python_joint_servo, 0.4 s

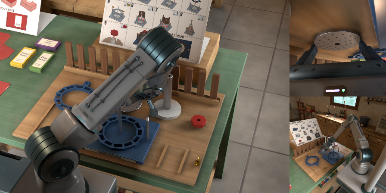R joints 38 56 31 108 49 20 -127, 598 8 28, 33 56 -76, -86 50 0, 105. Torso joints 545. Base. Camera -614 -482 1186, 71 25 -66, 33 -94 1
arm.servo_j([0.670, 0.972, 0.542, 1.891, 0.857, 0.342, -2.225])
arm.gripper.move(0.105)
torso.move(0.545)
base.move(0.000, 0.000, 0.000)

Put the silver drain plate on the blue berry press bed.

arm.servo_j([0.621, 0.891, 0.477, 1.860, 0.768, 0.497, -2.163])
arm.gripper.move(0.096)
